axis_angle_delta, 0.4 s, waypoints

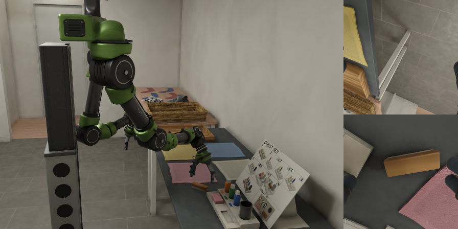R 563 48 881, 0 0 -100, -56 83 0, 108, tips 0 -63 145, 12 61 147, -12 62 147. L 281 428 948, 33 35 -88, -94 6 -33, 126, tips 0 75 145, 12 -74 147, -12 -74 147. Base. Camera -13 -1257 1632, 28 92 -28, 96 -28 3

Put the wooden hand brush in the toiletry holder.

right position: -0.4 1.9 -2.3; rotation: 0.11 -0.05 0.99 5.3; thumb: 0.0 0.0 0.0; index: 0.0 0.0 0.0; middle: 0.0 0.0 0.0
left position: 0.0 0.0 0.0; rotation: 0.66 -0.75 -0.10 0.1
